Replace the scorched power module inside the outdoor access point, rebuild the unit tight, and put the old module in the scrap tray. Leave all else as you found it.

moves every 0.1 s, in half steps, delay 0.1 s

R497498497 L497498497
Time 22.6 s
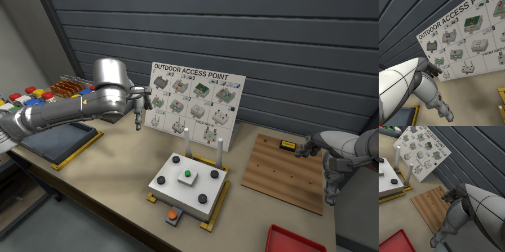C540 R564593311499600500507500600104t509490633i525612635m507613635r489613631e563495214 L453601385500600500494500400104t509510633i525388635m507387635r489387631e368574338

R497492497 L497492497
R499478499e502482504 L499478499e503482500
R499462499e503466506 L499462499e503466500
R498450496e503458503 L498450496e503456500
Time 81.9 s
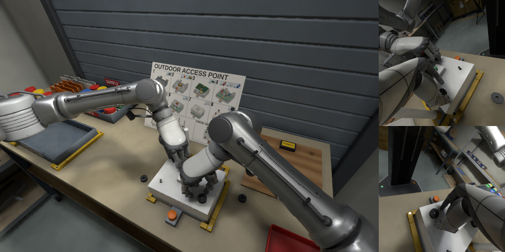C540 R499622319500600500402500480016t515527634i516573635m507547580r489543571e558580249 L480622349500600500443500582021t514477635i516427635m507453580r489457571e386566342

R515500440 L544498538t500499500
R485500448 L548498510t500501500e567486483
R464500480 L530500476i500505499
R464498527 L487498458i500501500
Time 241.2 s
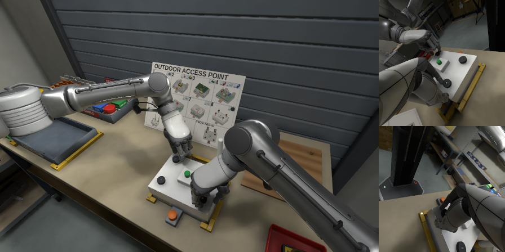C540 R506622313499600500402499481015t515530634i517575636m507547580r489543572e562579241 L481622356500600500444500583016t515471634i516424636m507453580r489457571e394560341

R450496533t500498500i499492498 L491502437
R455498480i500494499 L537500460
R493500437i500499500 L559496516
R518498446 L540496537
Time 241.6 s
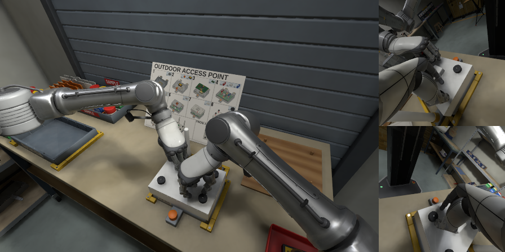C540 R498622317500600501402500481019t514524635i517572635m507547580r489544572e558581248 L481623348500600500444500583018t514475635i517427635m507453580r489457571e387561343

R517500488t502509499 L498498511t501494499
R506498520t501507499 L470498497
R495496517t500502500 L472498498
Lt501496499
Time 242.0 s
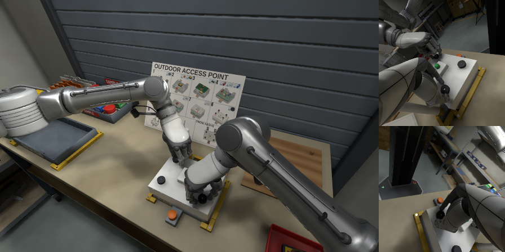C540 R501622315500600500402500481014t515530634i517573636m507547580r489544572e560580244 L482622352500600500444500583016t515473634i517427635m507453580r489457571e391562342

Rt500499500 Lt500499500
hold
Lt500501500
R497498497 L499498501
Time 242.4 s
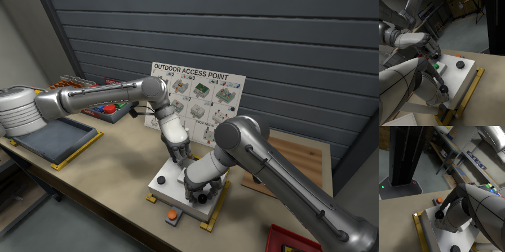C540 R501622315500600500402500481015t515528634i517573636m507547580r489544572e560580245 L481622351500600500444500583015t515472634i517427635m507453580r489457571e390562342

R501500484e505494491 L513500509e532494492
R507500471 L525498518
R518498475 L514498526
R524498495 L487498529
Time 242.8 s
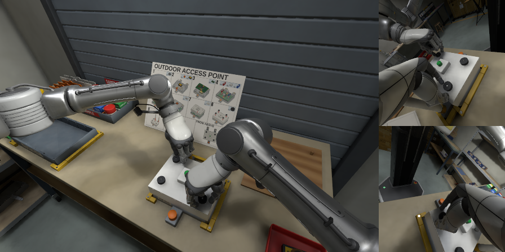C540 R503622311500600500402500481015t515528634i517573636m507547580r489544572e562579242 L485622355500600500444500583015t515471634i517427635m507453580r489457571e395561341

R513498536 L455498499
R493498567 L438498461
R462496552 L468500437e448502512
R444498511i499489498 L515500443i501506499
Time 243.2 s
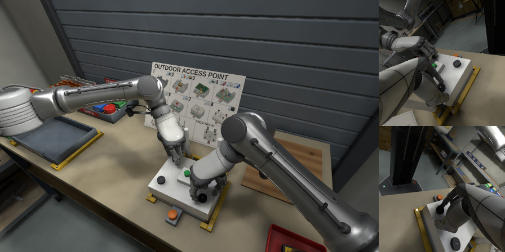C540 R504622319499600500402499481018t515528634i517579637m507547580r489543572e560579246 L477622352500600501444500583016t515471634i516425636m507453580r489457571e387561343

R462500453 L557498482i500501500
R496498422i500499500 L565496527
R533500444t501507499 L532494551t501493499
R553500490t503515499i500501500 L479496549t501493499
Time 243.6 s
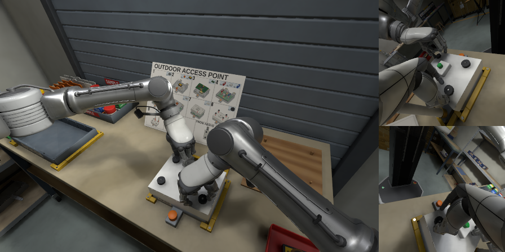C540 R499622311500600500402500481024t513520635i516572635m507547580r489544572e561580243 L487622352500600499444500583017t515474634i517427636m507453580r489457571e395561341

R533498544 L438498514t500498500
R497496574t500501500 L428500471e414504521
R462496552 L467500442t500501500e448500512
R446500508i499490499 L518502443i501506499e507500498
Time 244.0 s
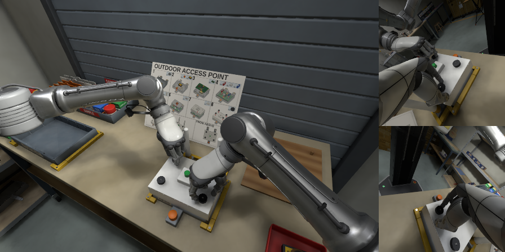C540 R504622319499600500402499481017t515530634i517578636m507547580r489544572e560579246 L476622352500600501444500583015t515471634i516425636m507453580r489457571e387561343

R463500452i500497500 L562498481
R494498424 L566496529i500501500
R528498447 L532496551t501492499
R546498491t503515499 L478496550t501493499
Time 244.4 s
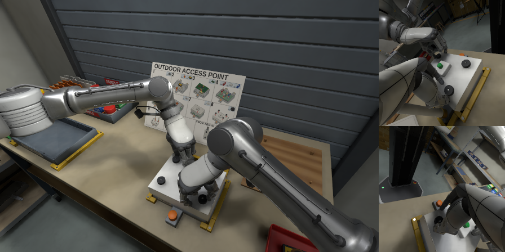C540 R499622311500600500402500481024t513520635i517572636m507547580r489544572e561580244 L487623352500600500444500583017t514474634i517428635m507453580r489457571e395561341

R527498539 L437496515t500498500
R494498562t500501500 L428500469e416504523
R468496544 L465502440e448502512
R459498506i499494499 L516500441e507502498
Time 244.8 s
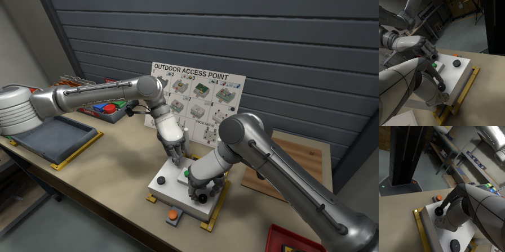C540 R503622319499600500402499481015t515530634i517575636m507547580r489544572e560580246 L477622352500600501444500583016t515471634i516425636m507453580r489457571e387561343

R476498461i500499500 L560496479e567502483
R503498438 L567496527e594498473
R528500452 L533496547e567496481
R539500487t502511499 L482498540t501492499
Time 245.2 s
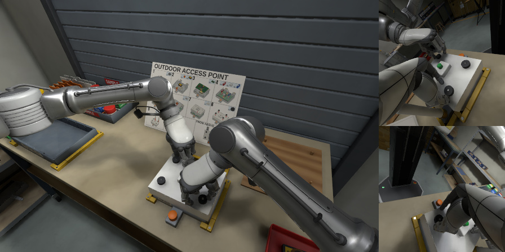C540 R500622312500600500402500481021t514523635i517573636m507547580r489544572e561580244 L487622352500600500444500583017t514474634i517428636m507453580r489457571e395561341

R520498535t501504499 L445498509t500498500
R489498561t500501500 L438500473
R468496544t500499500 L470500456t500501500
R461498507i499494498e489502520 L511500461
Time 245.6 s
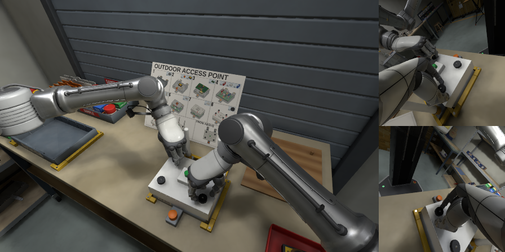C540 R502622319500600500402500481015t515530634i517575636m507547580r489544572e560580246 L478622351500600500444500583014t515471634i517427636m507453580r489457571e387561343

R477498460i499498499 L545496493
R502498436 L551496528
R527500454t501505499i500501500 L524496539
R536498490t502509499 L486498533t501495500
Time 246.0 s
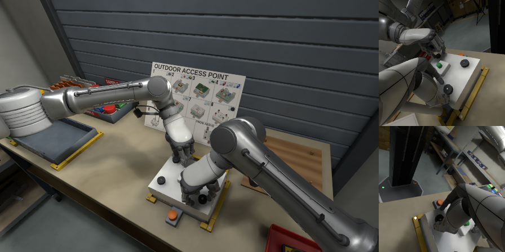C540 R500622312500600500402500481020t514524635i516572635m507547580r489544572e561580243 L486623353500600500444500583016t515473634i517428636m507453580r489457571e394561341

R518496536 L455496504t500499500e462496511
R492498561t500501500 L445498471e434496518
R469498542t500499500i499498500 L471500454
R459498506i500494500 L510500460
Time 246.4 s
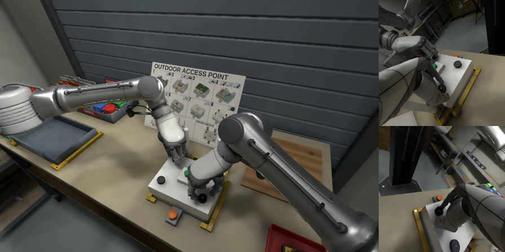C540 R503622319499600500402500481016t515530634i516575635m507547580r489544572e560579246 L478622351500600501444500583015t515471634i517427636m507453580r489457571e387560343

R476498461i500498500 L544498491
R502498436 L549498527
R527500454 L526498540
R538500489t502509499 L487496534t501495500
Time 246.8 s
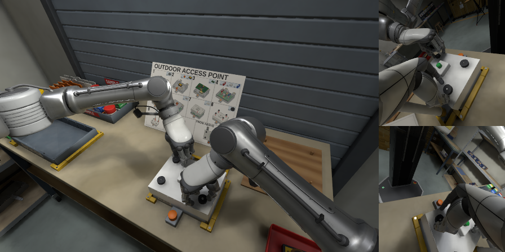C540 R500622312500600500402500481020t514524635i516572635m507547580r489544572e561580243 L486623353500600500444500583017t515473634i517427636m507453580r489457571e394561341

R520498535 L455496504t500499500
R492498561t500501500 L445500471e433502517
R468496544 L471500454
R461496507t500499500 L510500460
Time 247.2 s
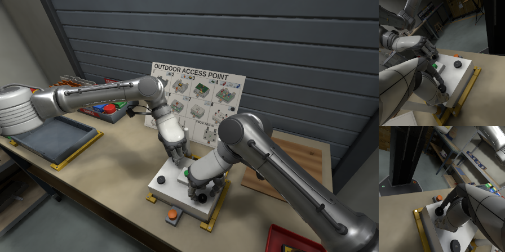C540 R503622319499600500402500481016t515529634i516575636m507547580r489544572e560580246 L478622351500600501444500583015t515471634i517427636m507453580r489457571e388561343

R483498462 L538498494
R511500444 L542496528
R516502471 L516496521
R507502510t501505499 L484498499t501496499
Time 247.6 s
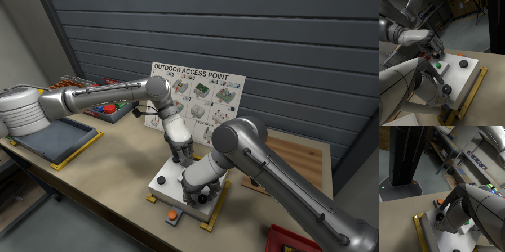C540 R501622312500600500402500481017t515526634i516573635m507547580r489544572e561580243 L485622352500600500444500583016t515473635i517427636m507453580r489457571e393561341

R498498520t500502500 L476498497
L484500499
hold
hold
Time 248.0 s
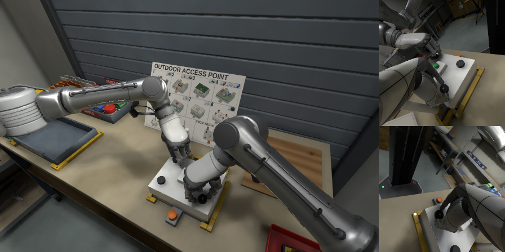C540 R501623316500600500402500481015t515529634i516573635m507547580r489544572e560580245 L481622352500600500444500583014t515471634i517427636m507453580r489457571e391561342

Lt500500501
hold
Rt500499500 L503496503t500499500
L514496508
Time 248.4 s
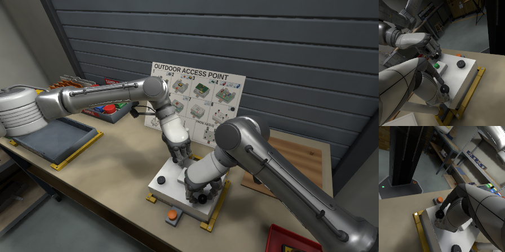C540 R501623315500600500402500481014t515529634i516573635m507547580r489544572e560580244 L482622352500600500444500583015t515472635i517427636m507453580r489457571e391561342

L513496515
L499498524
L478498509e493492504
L455496478e445498515
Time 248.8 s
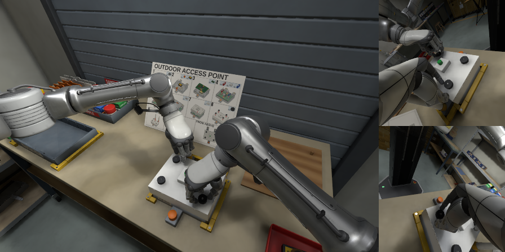C540 R502623315500600500402500481015t515528634i516573635m507547580r489544572e560580244 L484622356500600500444500583015t515471634i517427636m507453580r489457571e396561340

L460496455e444504513
L490498449
L525498474
L549500515
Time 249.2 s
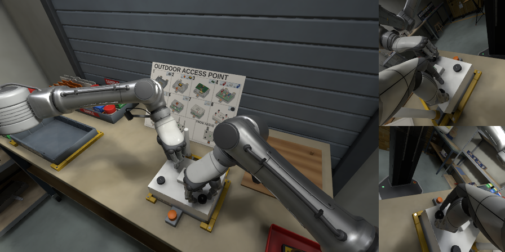C540 R501622315500600500402500481015t515528634i516573635m507547580r489544572e560580244 L480622348500600500444500583016t515472634i517427636m507453580r489457571e386561343

L541498541
Rt500501500 L507500542t501492499
L470498521
L446496482t500499500e438502516
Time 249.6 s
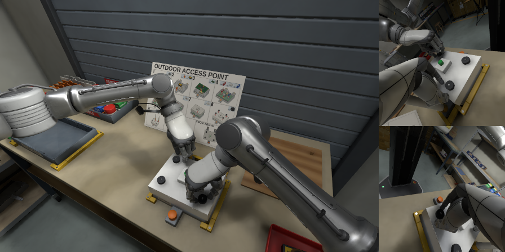C540 R502623315499600500402500481015t515529634i516573635m507547580r489544572e560580245 L485622356500600500444500583014t515471634i517427636m507453580r489457571e396561340

L457496455e443500515
L490498449t500501500
L525498476
L545500520
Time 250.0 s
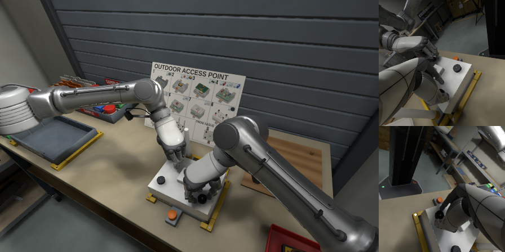C540 R501622315500600500402500481015t515529634i516573635m507547580r489544572e560580244 L480622348500600500444500583015t515472634i517427636m507453580r489457571e386561343

L531500534
L502502513t501494499
L480500495501478499500t501496500
L480498495501436499500t500498500e420494521
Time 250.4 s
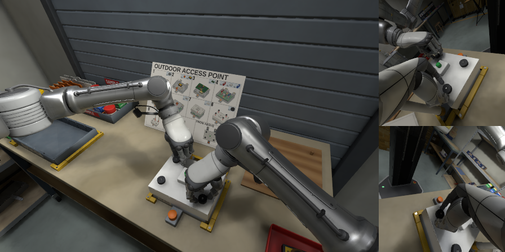C540 R502623315499600500402500481015t515529634i516573635m507547580r489544572e560580245 L484623352500600500442500582016t515472634i517427636m507453580r489457571e393561341

Rt500499500 L489498498500412500500
L494500497500408500500
L500500497501420499500
L501498496500456497500
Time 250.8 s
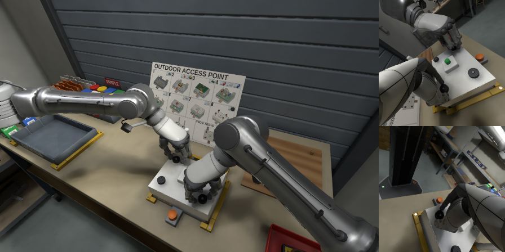C540 R501623315500600500402500481016t515528634i516573635m507547580r489544572e560580244 L482623352498600500406498533014t515471634i517428636m507453580r489457571e376558345

L498498496500486497500t500501500i499499500
hold
Lt500499500
Rt501503500i500498500 Li500503500
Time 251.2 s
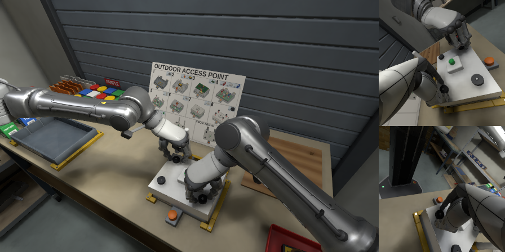C540 R501623315500600500402500481015t515528634i516573635m507547580r489544572e560580244 L482623352500600500402500521016t515472634i516427636m507453580r489457571e372556346

R497498500t501505500i500496500 L497500500t500497499
Ri500496500 L497500503t501491498i501508498m500500499r500500499
Rt500503499i500497499r500500499 Lt501484496i502514496m500500497r500500497
R497498500500512500500t501510497i502490497m500500497r500500497 L497500500500512500500t502478493i503519493m500500496
R497498500500546500500t502518494i503483494 L499500499500544500500t502480494r500500497
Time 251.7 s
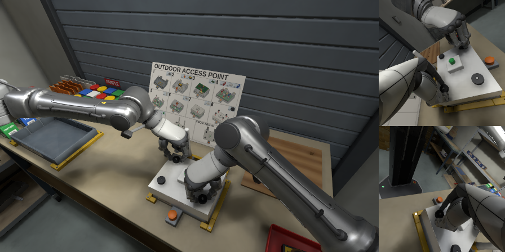C540 R501623315500600500402500481011t515531634i516570635m507547580r489544572e560580245 L482623352500600500402500521010t515469634i517432635m507453578r489457570e372556346

R499498499500574500500t502520494i503482494m500500496r500500497 L499498499500572500500t502480494i503518494m500500497r500500497
R500496497501556501500t502521493i502483494m500500497r500500497 L501498496500558500500t501481494m500500497r500500497
R500496497501524501500t502520493m500500497r500500497 L500498494499528499500t501481494m500500497r500499497
Rt502520494m500500497r500500497 Lt502480494m500500497r500499497
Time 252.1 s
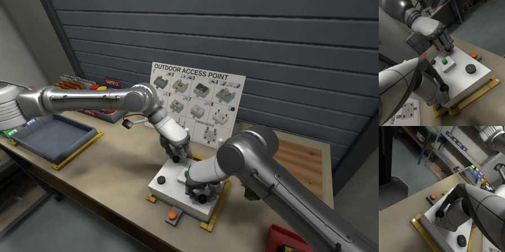C540 R501623315500600500402500519008t516533634i518567635m507547576r489544568e563581236 L482623352500600501417500556008t516468634i517433634m507453574r489457566e380559344

Rt502519494i502483494m500500497r500500497 Lt502480494m500500497r500499497
Rt502520494m500500497r500501497 Lt501481494m500500497r500499497
Rt502520493m500500497r500501497 Lt501481494m500500497
Rt502520493m500500497 Lt501480494m500499498r500499498
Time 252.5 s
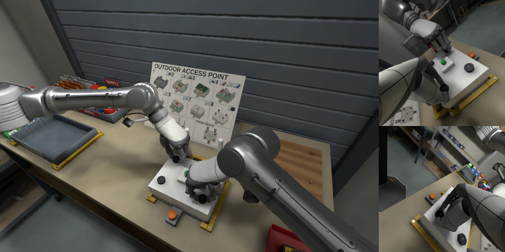C540 R501623315500600500402500522008t516533634i518567634m507547572r489544564e563581235 L482623352501600500419500558008t516468634i517433635m507453571r489455562e380559344

Rt502520493m500501497r500501498 Lt501480494m500499498r500498499
Rt502519494 Lt501480494m500499499
Rt502519494r500501499 Lt501480494m500499499
Rt502519494r499501499 Lt501480494
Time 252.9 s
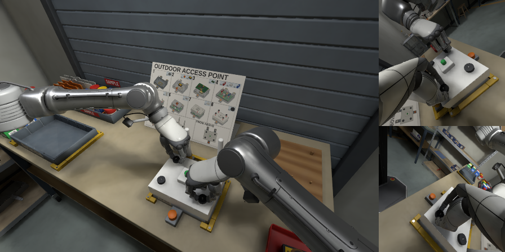C540 R501623315500600500402500521009t516533634i518568635m507548568r489546561e563581235 L482623352500600500419500558009t516468634i517433635m507451567r489453560e380559344

Rt502519494 Lt501480494
Rt502520493 Lt501480494
Rt502520493 Lt501480494
Rt503520493 Lt501480494
Rt503520494 Lt501480494
R500496500501518499500t503519494 L498498496501518501500t501480494
R500496500501560499500t503519494 L500498497501560501500t501480494
R500496497500578500500t503520493 L500498497500578500500t501481494
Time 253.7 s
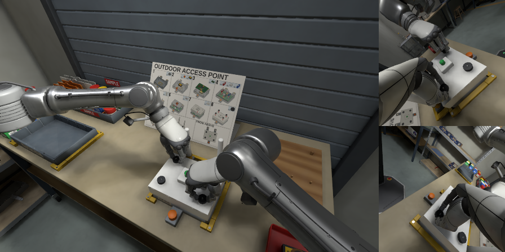C540 R501623316501600500405500532009t516533634i518568635m507548568r488546560e564581233 L482623352500600501425499567009t516467634i517432635m507451567r489453560e382559344

R500496497501550501500 L500498494499550499500t501482494
Lt501481494
R496496499 Lt501482494
Lt501482494
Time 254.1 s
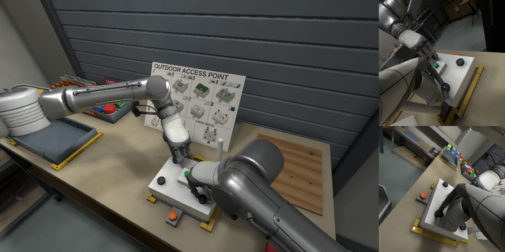C540 R502623316500600500419500558009t516532634i518568635m507548568r488546560e565583227 L482623352501600500449500586008t516467634i517433635m507451567r489453560e393561341

Lt501482494
Lt501482494
Lt501482494
Lt500482494
Rt502513497i500490497 Lt500489497i502511497
Rt500502500i500498500 Lt500498500i500502500
Rt500499500i500501500 Lt500501500i500499500
L496498496
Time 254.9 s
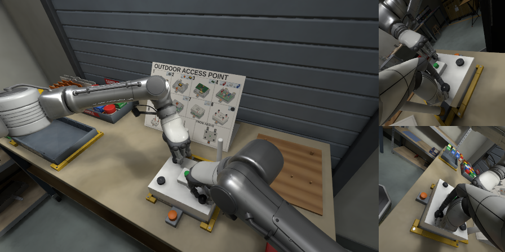C540 R502622316500600501419500558011t515531634i518569635m507548568r488546560e565583226 L482623352501600500449500586010t516468634i516432635m507451567r489453560e393561341

Rt500500499i500501499 Lt500500499i500500499
Rt500500499 Li500499500
Rt499496500i500504500 Lt499503500i500496500
Rt498491500i499509501m500499505r500498504 Lt499508500i500491500m500500502r500502504
Rt498488500i499513501m500498508r501497507 Lt498513500i500485500m500502508r500501505
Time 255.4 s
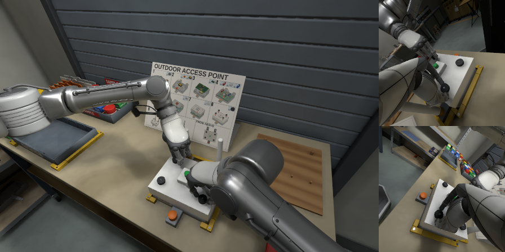C540 R502622316500600501419500559016t515528634i518572635m507548568r488546560e565583226 L482623352501600500449500586014t515471634i516429635m507451567r489453560e393561341

Rm500498508r501498508 Lm500501509r500501506
Ri499505500m499500506r501499506 Lt499505500i500494500m500502508r500501506
Rm499501504r500500504 Lm500500505
Rr500500503 Lm500500503r500502504
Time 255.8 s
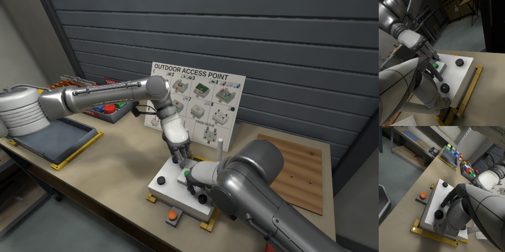C540 R502622316500600501419500559031t513518634i517584635m507546578r490543569e565583226 L482623352501600500449500586031t513482634i516416635m507453577r489455568e393561341

Rm500500502 Lm500499502
hold
Lr500500501
R499494499 L497494497e508490500
R499484499 L497484497e510488501
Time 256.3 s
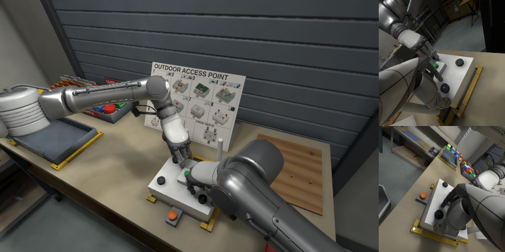C540 R502622316500600500419500559032t513517634i516584635m506547580r489543571e565583226 L482623352501600500449500586031t513482634i516416635m507453580r489457571e393561341

R500468497 L496470499500496500500e500484503
R504448496500496500500 L491454497500488500500
R517440491500492500500 L483444498500480500500
R540452480500492500500 L462450497500476500500
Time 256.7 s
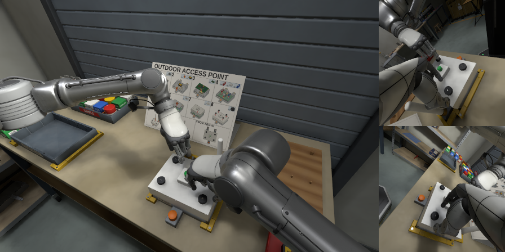C540 R503614315500600501418500557032t513517634i516584635m507547580r489543571e566579227 L481615352500600500444500583031t513482634i516416635m507453580r489457571e390557343

R564468472500492500500 L438464497500472500500
R581480466499490499500 L418480494499470499500
R586486463499490499500 L405488496499468499500e387486507
R582490464497492500500 L401492498497468500500e387482498
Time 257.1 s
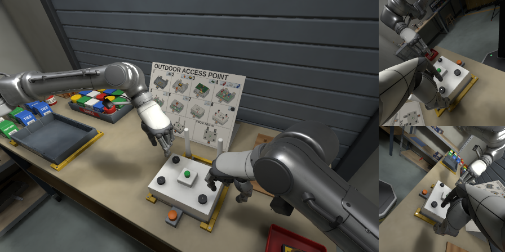C540 R518608309500600501414500552032t513517634i516584635m507547580r489543571e570569218 L467609352500600501427500568031t513482634i516416635m507453580r489457571e371552346

R568492471497492500500 L407490498499470501500e394484491
R546496480 L416492496500474500500e406488486
R526496489500498500500 L433494498500480500500e426488486
R511496497 L455496499497486500500
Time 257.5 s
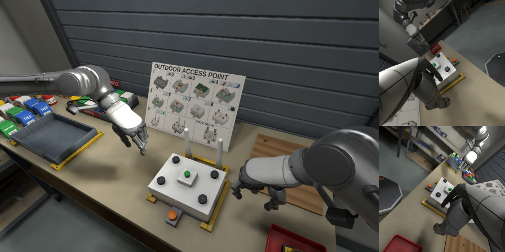C540 R531607304500600500412499548032t513517634i516584635m506547580r489543571e571562209 L448607351500600501414500551031t513482634i516416635m507453580r489457571e346548344

L473498497497492500500
hold
hold
R497498497 L499498499
